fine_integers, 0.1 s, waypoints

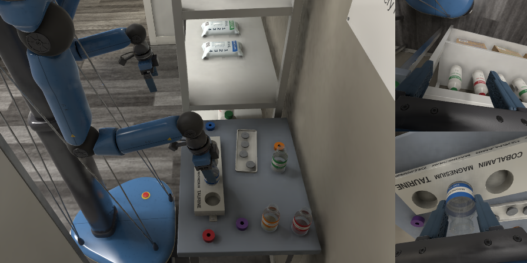R 427 -236 72, 25 -3 -97, 12 99 0, 47. L 222 229 93, 15 0 -99, 0 100 0, 94. Base. Camera 390 -888 962, 0 68 -73, 100 -5 -4
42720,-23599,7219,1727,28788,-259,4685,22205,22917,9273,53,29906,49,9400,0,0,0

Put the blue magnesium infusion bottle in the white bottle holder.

42707,-23596,7263,1728,28786,-278,5885,22210,22916,9273,53,29906,50,9400,-53,32,0
